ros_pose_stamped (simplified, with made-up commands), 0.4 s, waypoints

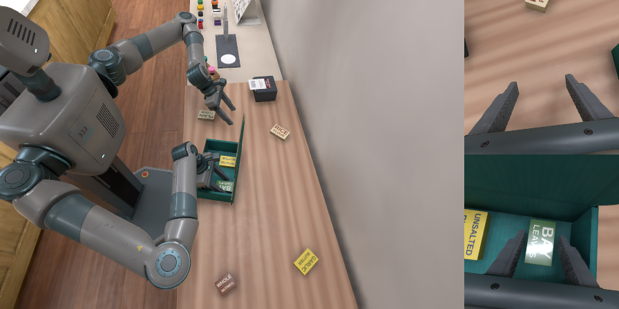R 556 -34 23, 50 0 -87, 0 -100 0, 55. L 532 312 68, 53 0 -85, 1 -100 0, 81. Base. Camera 637 -381 878, -7 51 -86, 99 15 0
right_pose: {position: {x: 0.5558, y: -0.0337, z: 0.0235}, orientation: {x: 0.966, y: -0.001, z: 0.258, w: 0.002}}
right_gripper: {position: 0.0554}
left_pose: {position: {x: 0.5318, y: 0.3117, z: 0.0682}, orientation: {x: -0.962, y: -0.005, z: -0.275, w: 0.000}}
left_gripper: {position: 0.0807}
base: {forward: 0.0000, left: 0.0000, turn_left: 0.000}

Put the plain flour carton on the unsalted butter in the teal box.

right_pose: {position: {x: 0.5538, y: -0.0378, z: 0.1048}, orientation: {x: 0.966, y: -0.001, z: 0.259, w: 0.001}}
left_pose: {position: {x: 0.5316, y: 0.3119, z: 0.0683}, orientation: {x: -0.962, y: -0.005, z: -0.275, w: 0.001}}
base: {forward: 0.0002, left: -0.0001, turn_left: 0.000}
